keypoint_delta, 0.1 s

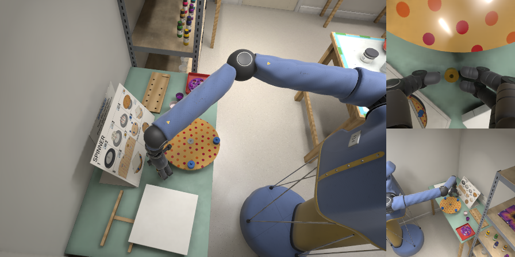R -105 1098 424, 1 100 0, 66 0 -75, 34, tips 0 -29 158, 15 27 160, -15 28 160. Base. Camera 1114, 5 85 52, 100 -6 0

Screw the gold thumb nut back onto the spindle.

R500512499499501501499501501t500500500i500500500m500499500 B500500500
